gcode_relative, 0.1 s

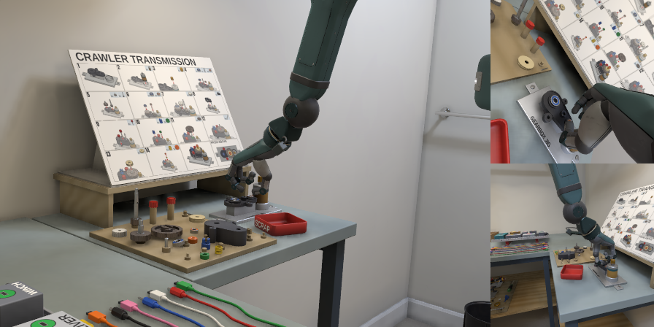R 616 -147 47, 3 -16 -99, 100 -7 4, 9, tips 17 30 107, 18 65 108, 6 43 73. Base. Camera 125 1036 336, 39 -91 -17, -92 -40 5

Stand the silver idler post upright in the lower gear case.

G91 G1 X0.4 Y20.5 Z6.8 A0.3 B-0.1 C1.5 S9.4
